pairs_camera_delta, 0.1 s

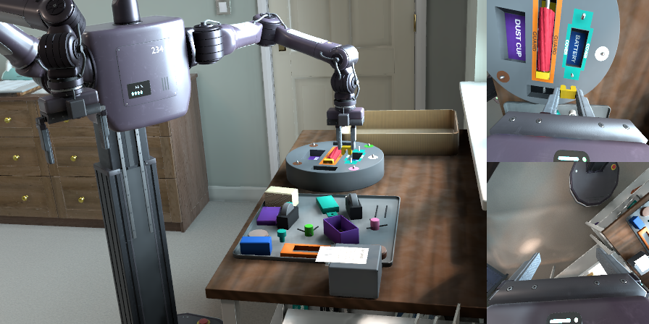R -345 -25 1309, 9 94 33, 81 -26 53, 110. L 330 -53 2009, 9 94 33, 95 2 -32, 31. Base. Camera 778, -9 -94 -33

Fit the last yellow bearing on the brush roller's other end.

R: position x=+0 y=+0 z=+0 rotation rx=+0.0 ry=+0.0 rz=-0.1 | L: position x=+0 y=-18 z=+48 rotation rx=+0.1 ry=+0.9 rz=+0.4 grip=-31 | base forward=+0 left=+0 turn_left=+0.0
